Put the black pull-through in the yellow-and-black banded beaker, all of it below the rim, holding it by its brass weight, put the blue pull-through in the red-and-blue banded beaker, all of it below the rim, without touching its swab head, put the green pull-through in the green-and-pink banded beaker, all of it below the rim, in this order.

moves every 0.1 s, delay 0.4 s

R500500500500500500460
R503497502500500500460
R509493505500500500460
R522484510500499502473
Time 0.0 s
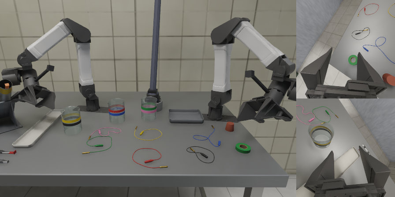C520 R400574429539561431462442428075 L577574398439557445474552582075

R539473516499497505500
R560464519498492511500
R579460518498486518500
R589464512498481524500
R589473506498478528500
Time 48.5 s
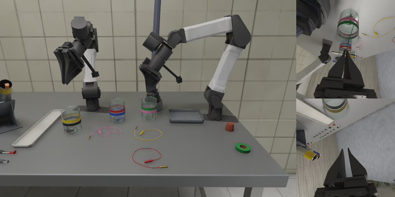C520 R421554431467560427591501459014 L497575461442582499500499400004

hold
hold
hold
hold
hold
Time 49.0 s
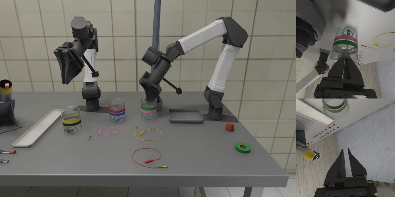C520 R421554431467560427591501459014 L497587461444583499500499400004

L500507499500501500510
hold
hold
hold
L500501499
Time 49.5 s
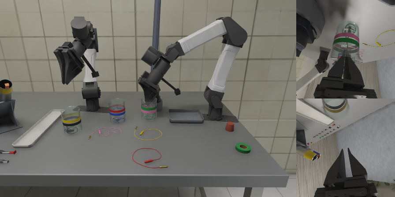C520 R421554431467560427591501459014 L496586461441581499500499400004

L500493499
L500478499500501500500
L500458499500501502500
L501437499500501506500
L504420500500501513500
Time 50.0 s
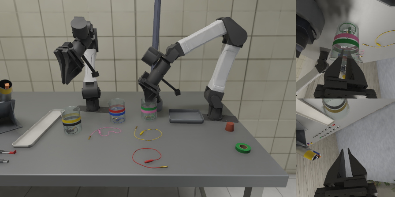C520 R421554431467560427591501459014 L496586461441581499500499400014

L516416500500501519500
L533421500499501525500
L543436500499501526500
L542455500499501522500
L534478501499501514500
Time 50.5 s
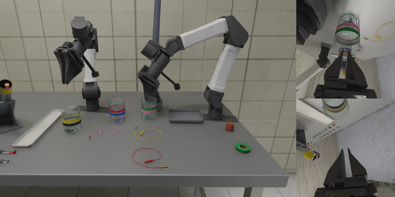C520 R421554431467560427591501459014 L494573461436577499500499400014

L522500501
L511511501499501498500
hold
hold
hold
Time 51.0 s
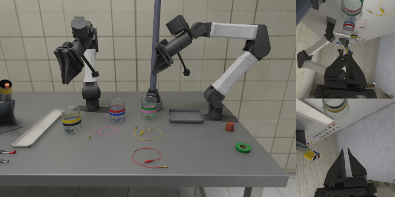C520 R421554431467560427591501459014 L505549461415553499501499400014

hold
hold
hold
hold
hold
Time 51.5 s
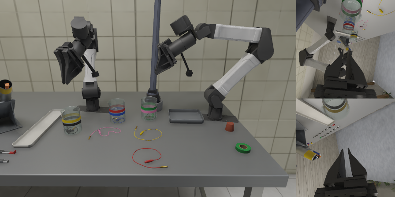C520 R421554431467560427591501459014 L506550461415553499501499400014

hold
hold
hold
hold
hold
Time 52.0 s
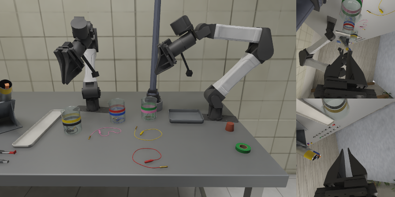C520 R421554431467560427591501459014 L506550461415553499501499400014

hold
hold
hold
hold
hold
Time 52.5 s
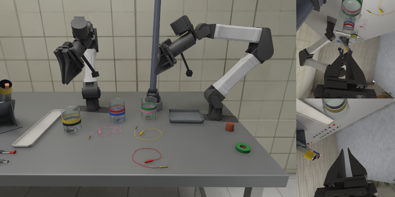C520 R421554431467560427591501459014 L506550461415553499501499400014

done
